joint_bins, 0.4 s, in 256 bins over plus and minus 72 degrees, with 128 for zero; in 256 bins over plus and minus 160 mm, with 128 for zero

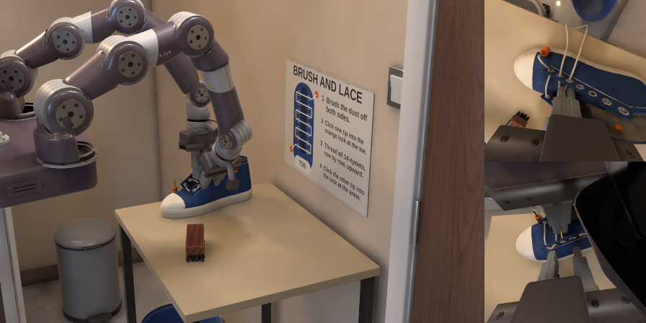R joints 3 57 6 100 71 43 -158, 472 -68 101, 4 65 -76, 100 -2 3, 26. L joints -22 58 0 90 10 35 105, 472 -5 98, -8 -8 -99, 100 2 -8, 2. Torso joints 792. Base. Camera -353 -1557 782, 50 80 -35, 85 -53 -1

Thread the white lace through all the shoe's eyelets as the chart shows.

128 128 128 128 128 128 128 70 128 128 129 128 136 126 120 0 128 128 128 128
